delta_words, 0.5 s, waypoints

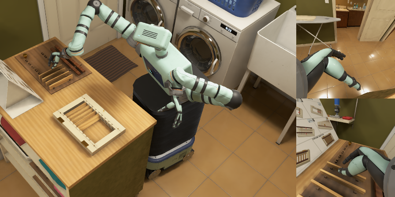R -425 1420 1492, -42 79 -44, -70 3 72, 8, tips 13 25 105, 13 54 106, 5 37 62. L 208 1249 1013, -59 69 -41, -73 -25 63, 81, tips 13 10 103, 18 -89 104, 3 -89 105. Base. Camera 1505, 7 74 67, 100 -10 0

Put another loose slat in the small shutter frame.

R left 11 down 31 away 15 tipaway 1 tipleft 2 open 1t500500500i500500500m500500500 L right 0 tipaway 0 B500500500
